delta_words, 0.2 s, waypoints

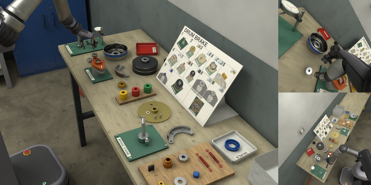R -272 799 1521, 1 100 1, 99 -1 16, 38, tips 13 14 105, 20 64 105, 5 65 105, -9 34 55. Base. Camera 898, 0 59 81, 100 0 0

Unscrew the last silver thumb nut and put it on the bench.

R right 5 up 29 near 14 cw 35 tipleft 1 close 1t500500500i500500500m500500500r500500500 B500500500
